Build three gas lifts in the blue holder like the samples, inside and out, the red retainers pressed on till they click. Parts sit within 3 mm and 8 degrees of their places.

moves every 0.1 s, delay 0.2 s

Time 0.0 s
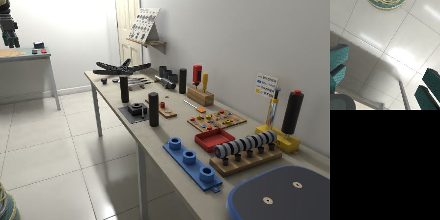C525 R279553588500600501432500574112e315469475

hold
R500498500
R500494500e500494500
R499489500e500488500
R499484500e500483500
R499480500e500481500
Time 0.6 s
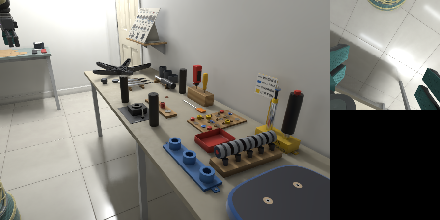C525 R279550588500600501433500574112e315467475

R500475500e499479499
R500476500e499479499
R500477500e499479499
R500479500e500480500
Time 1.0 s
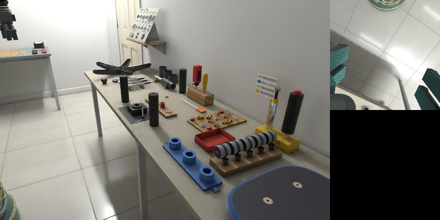C525 R279540588500600501433500574111e315458475

R500482500e500481501
R500482500e500481501
R500481500e500480500
R499479500e500480500
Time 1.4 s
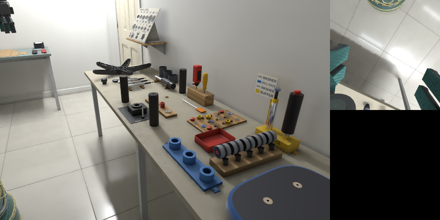C525 R279531588500600501433500574112e315449475

R499481500e500481501
R500481501e500481500
R500482500e500481500
R500481500e500481500
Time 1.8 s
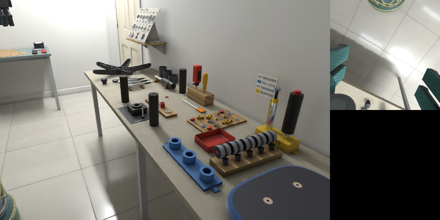C525 R279522588500600501433500574112e315440475

R500480500e500480500
R500480500e500480500
R500481500e500480500
R500480500e500480500
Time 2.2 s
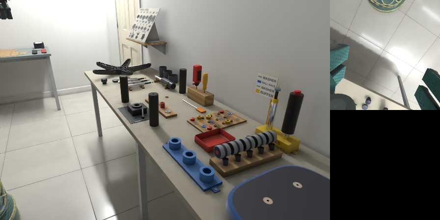C525 R279514588500600501433500574111e315432475

R499480500e500480500
R499482500e501480501
R500486500e502481502
R500491500e501487501
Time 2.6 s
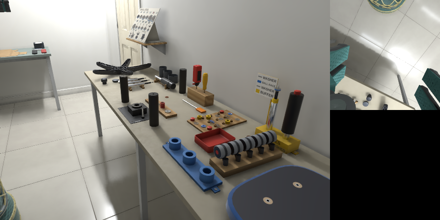C525 R279505588500600501432500574111e315423475

hold
hold
hold
hold
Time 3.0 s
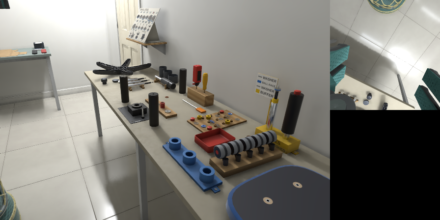C525 R279503588500600501433500574112e315419475

hold
hold
B505500498
B512500495
B520500492
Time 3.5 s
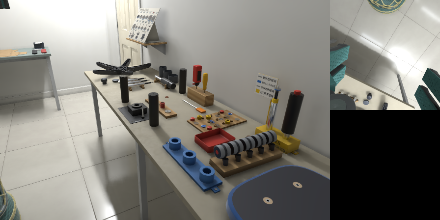C525 R279503588501600501433500574112e316419475

R502501502 B528500490
B535500487
B542499484
B548499481
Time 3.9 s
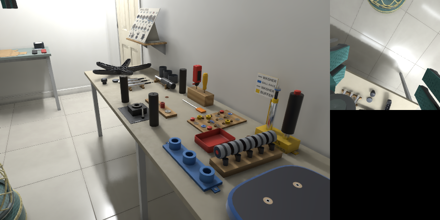C525 R292503594501600501435500576112e325419480

B554499481
B559499478
B563499476
B566498475
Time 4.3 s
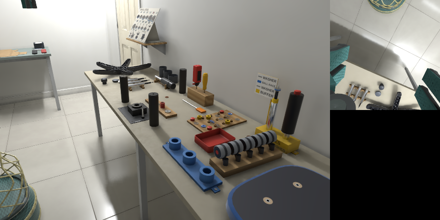C525 R317503603501600501440500580112e342419488

B569498474
R501500499 B570498476
B570498476
B569498475
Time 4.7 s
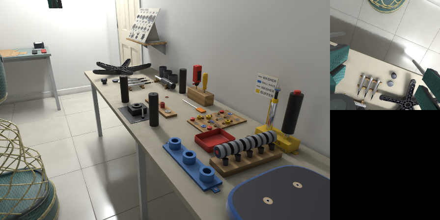C525 R350503613500600501446500584111e366419496

B567499476
B564499477
B561499476
B556499479
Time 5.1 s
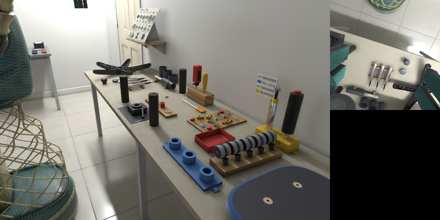C525 R383503621500600500453500588112e390419503

B551499481
B545499483
R498499501 B538499486
B532499489
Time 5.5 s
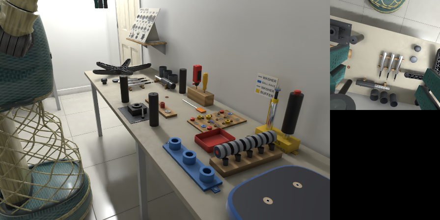C525 R410503625500600500458500591112e409419507

B524500492
B516500495
B508500496
hold
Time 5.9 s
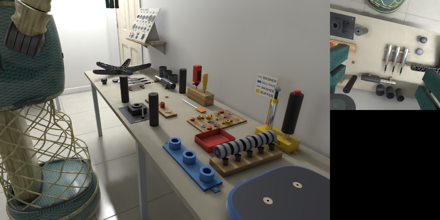C525 R422503627500600500461500592112e419419509

hold
hold
hold
hold
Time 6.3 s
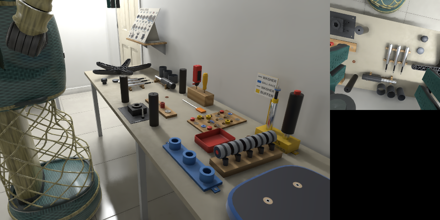C525 R422503627501600501461500592111e419419509

R499500501
R497502503501500502500
R495505507502500504500e503502502
R495508509503499505500e503502505
